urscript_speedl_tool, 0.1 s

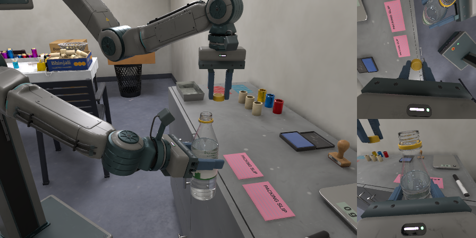R 71 328 502, 86 31 41, 44 0 -90, 62. L 106 224 638, 0 100 0, -100 0 3, 30. Camera 454, 0 42 91, 100 1 0

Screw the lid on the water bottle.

speedl(in_tool([0.000, 0.000, 0.000, 0.00, 0.00, 0.00]), a=5) # right
rq_move(122) # right
speedl(in_tool([0.198, 0.097, -0.060, 0.00, 0.01, -0.75]), a=5) # left
rq_move(254) # left
